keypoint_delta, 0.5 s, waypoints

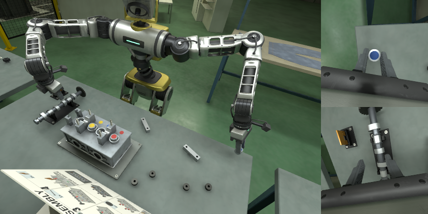R -460 560 648, -10 94 34, 87 24 -43, 49. L 407 609 427, 25 94 -24, -68 -1 -73, 28. Base. Camera 681, 6 68 73, 100 -9 0

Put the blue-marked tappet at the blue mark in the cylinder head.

R500500500 L321427505523500522483499481 B500500500
